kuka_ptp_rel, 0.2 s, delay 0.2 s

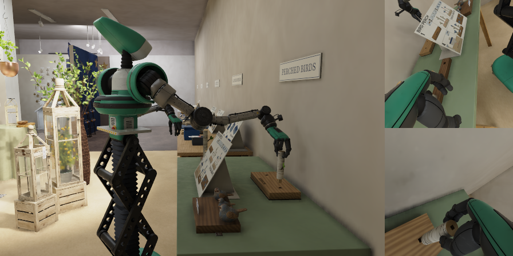R joints 40 33 3 53 -13 -87 72, 498 -617 1002, -1 -1 -100, -9 -100 1, 24, tips 15 28 124, 24 66 125, 6 67 125, -10 43 56, -22 42 51. L joints 29 36 -17 84 77 -95 -73, 460 241 1005, -1 0 -100, 0 100 0, 50, tips 15 -14 124, 24 -79 125, 6 -79 125, -10 -41 66, -22 -39 60. Torso joints 418. Base. Camera -663 -1407 1309, 61 78 -13, 79 -62 0

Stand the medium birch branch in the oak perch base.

R: PTP_REL {A1 0.06, A2 -0.03, A3 -0.02, A4 -0.34, A5 -0.05, A6 0.27, A7 0.08}
R: GRIP(8.6)
L: PTP_REL {A1 0.04, A2 -0.02, A3 -0.02, A4 -0.07, A5 -0.01, A6 0.00, A7 -0.02}
L: GRIP(49.6)
